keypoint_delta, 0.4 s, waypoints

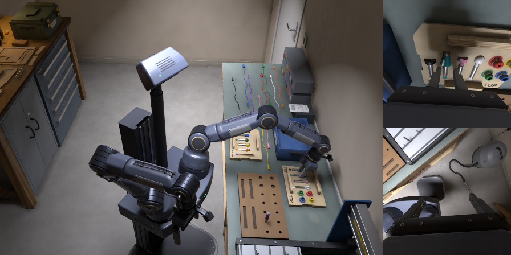R -17 1068 684, 0 100 0, -52 0 -85, 110. L 566 1383 1212, -27 96 2, -7 0 -100, 30. Base. Camera 1426, 0 66 75, 100 0 0

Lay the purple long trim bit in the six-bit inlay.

R499500500501500500501500500 L480499485 B500500500
